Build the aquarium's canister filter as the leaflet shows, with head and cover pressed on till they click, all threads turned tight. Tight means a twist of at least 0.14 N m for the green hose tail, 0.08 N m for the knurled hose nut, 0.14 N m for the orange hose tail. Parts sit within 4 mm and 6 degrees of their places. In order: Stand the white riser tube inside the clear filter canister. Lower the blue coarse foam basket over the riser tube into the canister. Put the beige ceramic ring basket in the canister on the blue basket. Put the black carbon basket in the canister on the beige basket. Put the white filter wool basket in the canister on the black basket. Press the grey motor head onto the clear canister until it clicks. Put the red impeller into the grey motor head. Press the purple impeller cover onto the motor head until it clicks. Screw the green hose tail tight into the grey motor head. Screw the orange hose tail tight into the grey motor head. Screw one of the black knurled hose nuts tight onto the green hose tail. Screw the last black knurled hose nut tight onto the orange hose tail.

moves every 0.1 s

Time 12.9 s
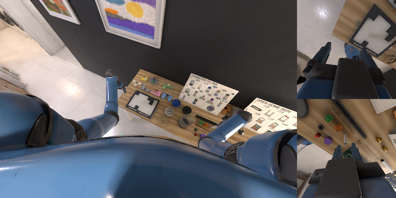C562 R647706299500600500588500548032e580645257 L434694371500600500599500488094e444642292

hold
R499508499
R497516500
R497523500
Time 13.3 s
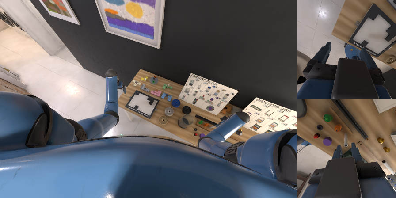C562 R647711299500600500588500548032e579645257 L433694371500600500599500488094e443642292

R498528500
R499530500
R500529500
R501523500
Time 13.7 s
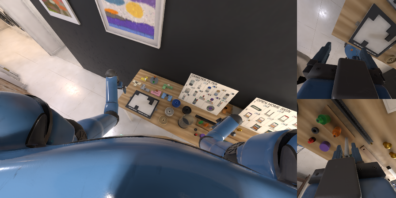C562 R646723299500600500588500548032e581645258 L433694371500600500599500488094e443642292

R500516500
R500508500
hold
hold
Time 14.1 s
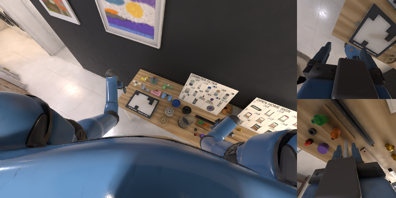C562 R647727299500600500588500548032e582644259 L433694371500600500599500488094e443642292

R499499499500500500468
hold
hold
hold
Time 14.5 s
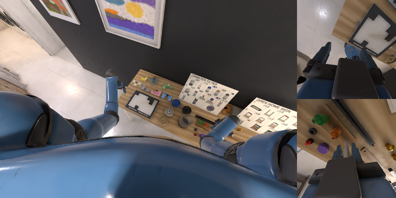C562 R646727299500600500588500548032e581644259 L433694371500600500599500488094e443642292

hold
R500500500
hold
hold
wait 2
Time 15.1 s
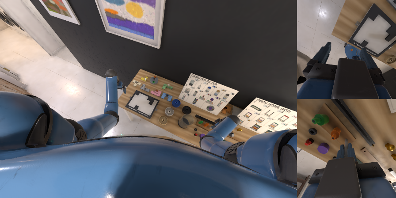C562 R646727299500600500588500548012e582644259 L433694371500600500599500488094e443642292

R500490500
R499479500
R493466498
R486456497
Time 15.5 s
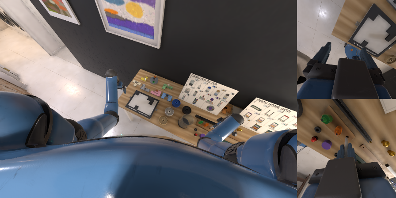C562 R644716298500600500588500548012e578646256 L433694371500600500599500488094e443642292

R475454497
R465456499
R458461502
R454466506
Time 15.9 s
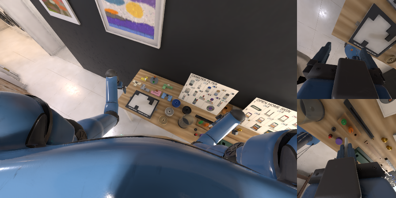C562 R629697299501600500588499548012e567649251 L433694371500600500599500488094e443642292

R451472510
R449477513
R447483515
R446489516
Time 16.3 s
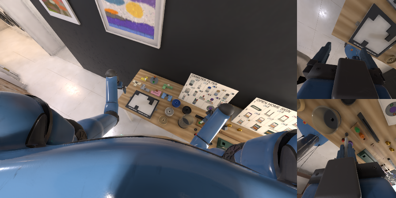C562 R606688305501600500588499548012e558650245 L433694371500600500599500488094e443642292

R447496517
R451502517
R462505514
R475506509
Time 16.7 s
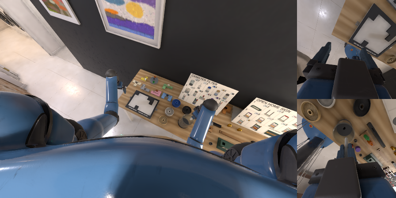C562 R588689311501600500588500548012e555650241 L433694371500600500599500488094e443642292

R487504505
hold
hold
hold
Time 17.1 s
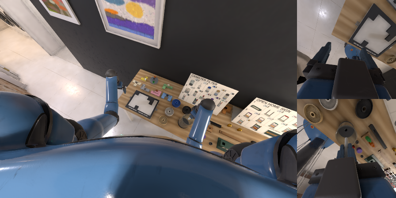C562 R586690311500600500588500548012e554650241 L433694371500600500599500488094e443642292

R500508500
R499519500
R499531500
R500539500
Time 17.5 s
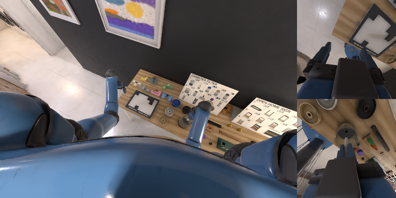C562 R586700312500600500588500548012e554650239 L433694371500600500599500488094e443642292

R500544500
R500544500
R500540500
R500533500
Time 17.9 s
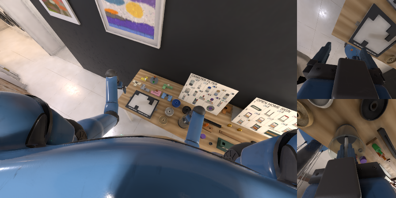C562 R586718312500600500588500548012e554650239 L433694371500600500599500488094e443642292

R500524500
R500517499
R500513499
R500511500
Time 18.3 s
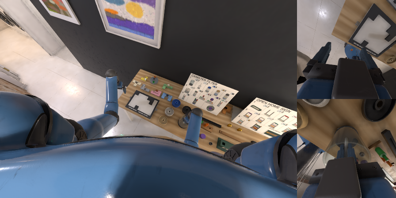C562 R586725312500600500588500548012e554650240 L433694371500600500599500488094e443642292

R500506500
hold
R500500500
hold
R500500500500500500514
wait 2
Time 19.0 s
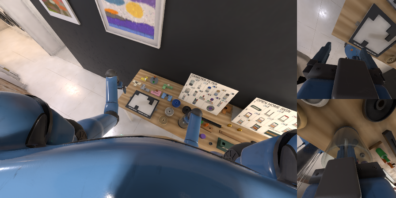C562 R586727312500600500588500548017e554650240 L433694371500600500599500488094e443642292

hold
hold
hold
R500498500
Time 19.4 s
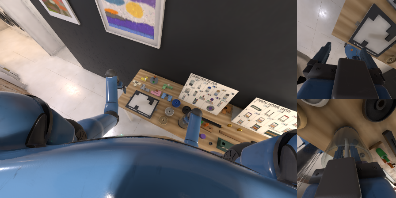C562 R586727312500600500588500548026e554650240 L433694371500600500599500488094e443642292

R500489500
R500477500
R500463499
R499453500500500500514
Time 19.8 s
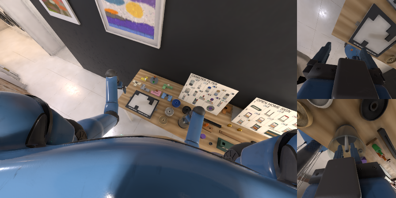C562 R586715311500600500588500548026e553650239 L433694371500600500599500488094e443642292

R498456505
R497465514
R494478531
R491491546500501501500
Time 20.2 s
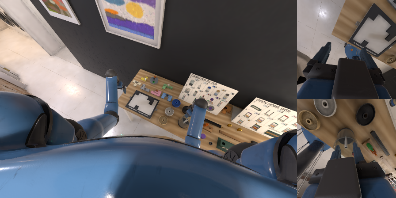C562 R584702322500600500588500548040e556650244 L433694372500600500599500488094e443642293

R489505554
R488517556500501500500
R488525554
R489529551500501500500
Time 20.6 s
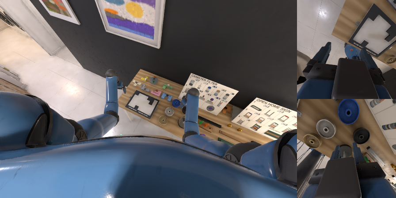C562 R578710345500600499588500547040e560647264 L433694371500600500599500488094e443642292

R490529547
R491528544501501500500
R493523536
R495516527
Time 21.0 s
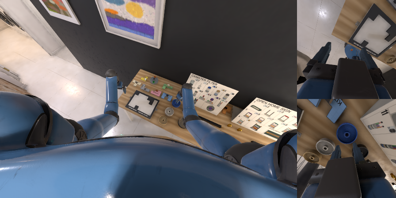C562 R575721362500600499589500546040e562638286 L433694371500600500599500488094e443642292

R498509515
hold
R500500499
hold
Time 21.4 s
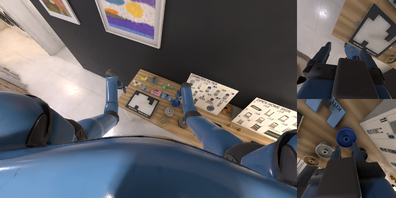C562 R574722365500600500589500546040e563635291 L433694371500600500599500488094e443642292

hold
R500504500e500504500 L500504500e500504500
R500512500e500512500 L500512500e500512500
R500519500e500519500 L500519500e500519500
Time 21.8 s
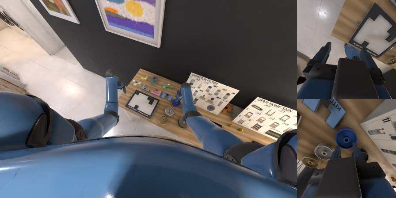C562 R574723365500600500589500546040e563634291 L433694371500600500599500488094e443641292

R500520500e500521500 L500520500e500521500
R500517500e500520499 L500517500e500519500
R500511500e500513499 L500510500e500512500
hold
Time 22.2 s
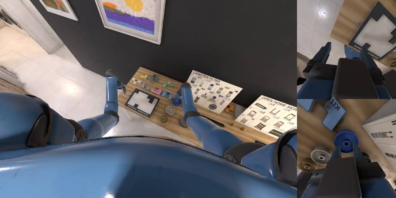C562 R574722365500600500589500546040e563635291 L433694371500600500599500488094e443642292

hold
hold
hold
hold
R500507500
